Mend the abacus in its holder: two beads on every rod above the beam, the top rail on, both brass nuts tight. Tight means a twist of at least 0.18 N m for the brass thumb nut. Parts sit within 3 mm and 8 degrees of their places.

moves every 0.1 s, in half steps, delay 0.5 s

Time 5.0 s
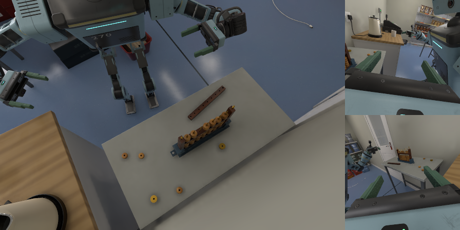C567 R375641331598507481481499402110e284660405 L514634380409507460460504591110e553674465

hold
R500494500e504506498 L500494500
R500480500e511510496 L500480500e495492491
R499464502e514502496 L500464500498500499500e493482486
R499452502497500500500e514490493 L499452502e496472486
R500446500e513484490 L499448502e499464489
R500448500e512480492 L500448500e498462490
R500456500e511476496 L500454500e495462493
R500458500e511476496 L500458500e494464495
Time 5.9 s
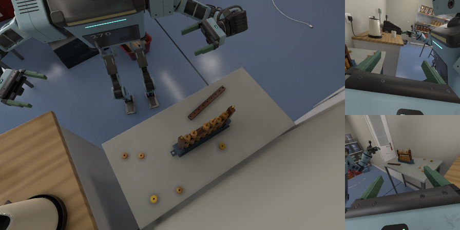C567 R375637331598507482482499402110e286660404 L514629380409507460460505591110e552672463

R500466500e513480497 L501466498e491468498
R500482497503500500500e516490503 L501482498502500501500e489476501
R500498497e512502502 L501498498e492492501
Re506506499
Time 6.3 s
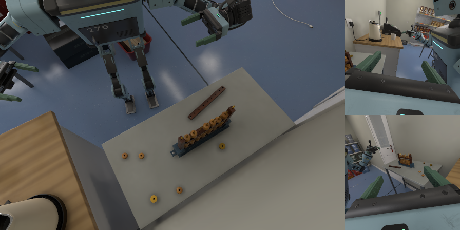C567 R375625331598506481482498402110e289656402 L514618380409507460460505591110e552663461

R500502500
hold
hold
B502501502
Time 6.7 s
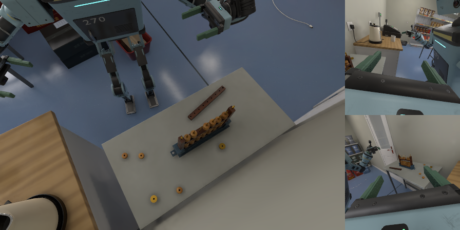C567 R375621331598506482482499402110e291653402 L514613380409507460460504592110e550658460

B510505507
B521512515
B533519524
B543524531
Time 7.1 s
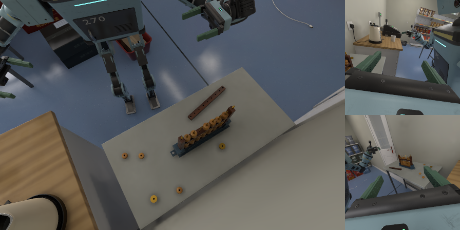C567 R375621331598507482482500402110e292654402 L514614380409507460460504592110e550659460

B549528536
B552531539
B553531540
L502500501 B551530539
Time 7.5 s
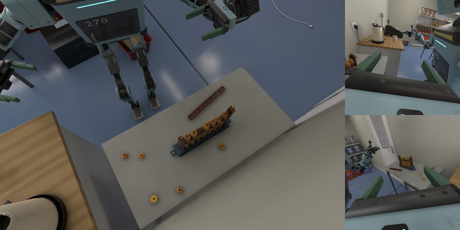C567 R383621325599506485485499401110e296654396 L520613379410507457457505590110e553659460

B547527535
B539523529
B530517523
B519511515
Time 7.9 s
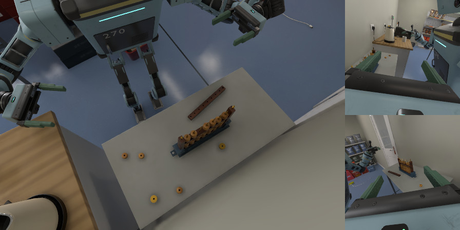C567 R421621302600507497497500400110e327654359 L550614372416507446446504584110e573659458

B508504506
hold
hold
hold
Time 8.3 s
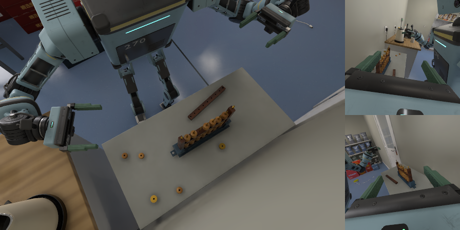C567 R447621290600507506506500400110e346654341 L570614370421507439439504579110e584659458

hold
R503500500
hold
hold
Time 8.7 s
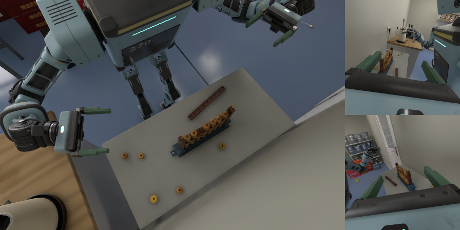C567 R452621288600506508508499400110e353654335 L573613371422507438438504578110e588659458

hold
hold
Re508512499
Re525534498
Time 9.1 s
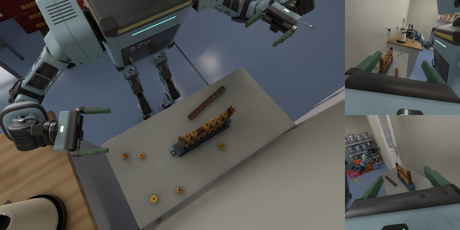C567 R452621288599507508508500400110e353654335 L574614371422507438438504578110e588659458

Re542548496
Re549550494
Re553550492
R501504496
R500502497500500500500
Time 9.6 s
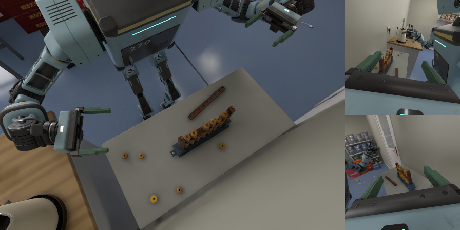C567 R452621288599507508508500400110e354655335 L574614371422507438438504578110e588659458

hold
R501500498
hold
R500502497e494494501
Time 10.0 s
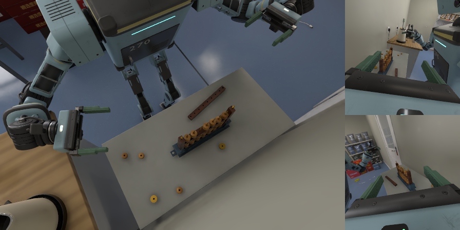C567 R452621288599507508508500400110e358660335 L574613371422506438438504578110e588659458

R500502497e487486503
Re483480502
hold
hold
hold
